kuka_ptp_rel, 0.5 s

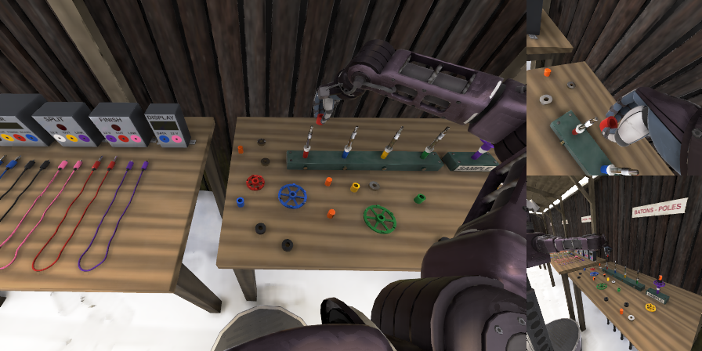R joints 100 72 -97 104 -111 63 -137, 525 -332 202, 0 0 -100, 100 -9 0, 14, tips 13 26 104, 20 52 105, 5 53 105, -8 35 48, -18 34 44. Torso joints 693. Base. Camera 122 -27 557, 58 -20 -79, -33 -95 0

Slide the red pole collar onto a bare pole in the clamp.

PTP_REL {A1 -1.43, A2 -2.20, A3 0.64, A4 -4.26, A5 6.05, A6 -4.30, A7 -12.12}
GRIP(0.5)
SET_index({index_x -0.6, index_y -0.9, index_z -0.9})
SET_ring({ring_x 0.1, ring_y 0.9, ring_z -0.7})
SET_little({little_x -0.3, little_y 1.0, little_z -1.0})
